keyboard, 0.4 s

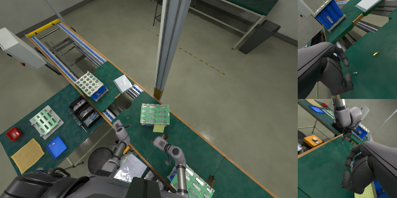R 53 888 -42, -17 98 7, -82 -18 54, 4, tips 16 33 108, 22 60 110, 5 44 74, -11 40 66, -27 38 60. L -268 997 118, 0 100 0, 68 0 -73, 7, tips 15 -31 108, 22 -62 109, 5 -44 74, -11 -40 66, -27 -38 60. Base. Camera 1829, 0 93 36, 100 0 0

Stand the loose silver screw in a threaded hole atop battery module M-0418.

R> x1 L> a1 f18 w4
